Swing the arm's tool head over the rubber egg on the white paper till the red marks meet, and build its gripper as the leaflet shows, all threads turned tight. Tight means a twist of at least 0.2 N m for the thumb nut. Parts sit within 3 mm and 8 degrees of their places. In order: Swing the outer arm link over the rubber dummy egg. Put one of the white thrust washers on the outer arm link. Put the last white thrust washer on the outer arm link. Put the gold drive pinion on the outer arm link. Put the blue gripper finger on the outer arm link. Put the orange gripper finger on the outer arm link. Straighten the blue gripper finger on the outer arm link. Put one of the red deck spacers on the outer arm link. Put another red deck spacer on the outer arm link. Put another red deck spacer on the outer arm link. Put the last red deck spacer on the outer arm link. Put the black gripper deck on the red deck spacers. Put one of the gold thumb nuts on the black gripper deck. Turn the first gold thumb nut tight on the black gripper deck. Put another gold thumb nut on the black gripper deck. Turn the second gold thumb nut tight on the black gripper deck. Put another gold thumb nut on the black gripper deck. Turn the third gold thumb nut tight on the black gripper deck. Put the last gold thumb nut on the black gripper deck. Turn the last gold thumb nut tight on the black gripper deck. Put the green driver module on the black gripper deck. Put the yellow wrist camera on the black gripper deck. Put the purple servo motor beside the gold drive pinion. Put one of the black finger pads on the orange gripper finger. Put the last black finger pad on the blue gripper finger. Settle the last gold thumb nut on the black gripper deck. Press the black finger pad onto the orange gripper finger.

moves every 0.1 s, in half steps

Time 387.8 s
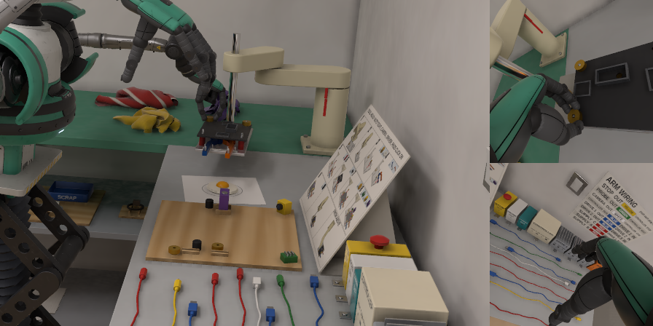C518 R480565540500600500600500493096t515488623i521606624m504606625r487607622l472604602e393571537 L490644798501600501408501461017t516470624i524439625m506437625r490459557l478459551e382597789

L502496501t500501500i500498500m500498500l500501501
L502496501500492500500t500501500i500498500m500498500
L499498502500466500500t500501500i500497500m500497500e509500502
L498498499500438500500t499504500i500495500m500495500r500500501l500500501
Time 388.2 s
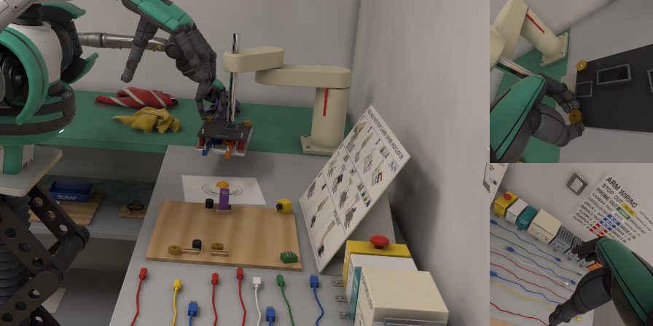C518 R480565540500600500600500493096t515488623i521606624m504606625r487607622l472604602e393571537 L490644798501600500411501454022t517472624i524436625m506434625r491460557l478460552e382597790

L501498498498414499500t499505500i500495500r500500503l501500503e546492511
L503500500498400499500i500496500r500501504
L502500501500394500500t499502500i500497500r499499505
L500500500500392503500r499499504l500501504
